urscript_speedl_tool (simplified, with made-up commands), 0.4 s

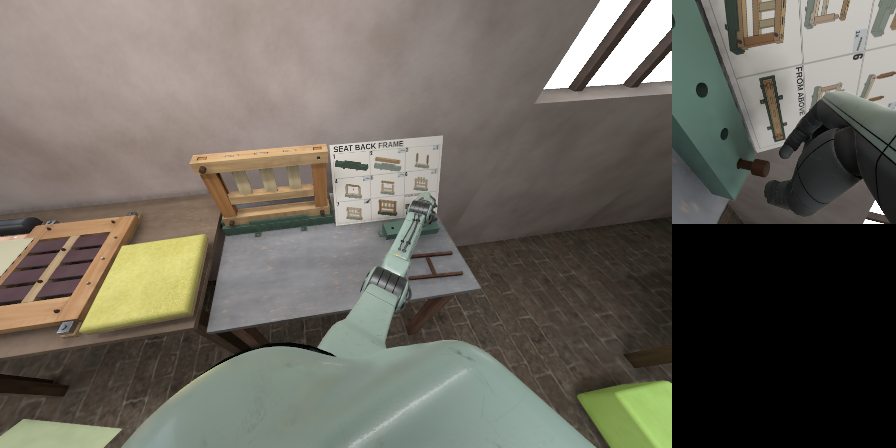R 423 729 671, 73 67 11, -15 0 99, 18, tips 20 30 148, 20 83 150, 8 52 90, -13 48 80. Base. Head -40 50. Camera 833, 0 77 64, 100 0 0

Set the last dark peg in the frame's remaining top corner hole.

speedl(in_tool([0.030, 0.000, 0.045, 0.00, 0.00, 0.00]), a=5)
rq_move(214)
set_thumb([0.000, 0.000, 0.000])
set_index([0.000, 0.000, 0.000])
set_middle([0.000, 0.000, 0.000])
set_ring([0.000, 0.000, 0.000])
set_base([0.000, 0.000, 0.000])
set_head([0.00, 0.00])
